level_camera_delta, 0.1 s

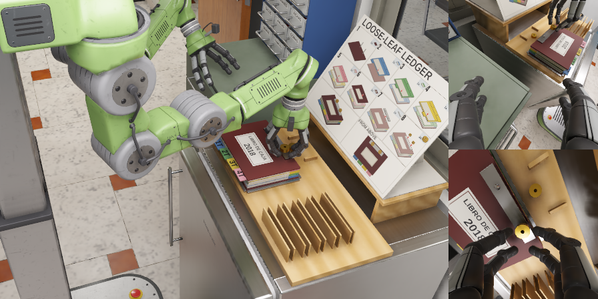R 209 930 1097, -1 100 0, 99 1 -12, 31, tips 18 -24 147, 18 23 147, -18 17 145, -18 -17 145. L 30 895 1386, 56 69 -46, -54 -12 -83, 126, tips 18 74 147, 18 -74 147, -18 -74 147, -18 74 147. Base. Camera 1015, 3 65 76, 100 -5 0

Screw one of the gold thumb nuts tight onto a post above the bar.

R509501501500444500499t500500500i500500500m500505502r500495502 L500500500500500500500 B500500500
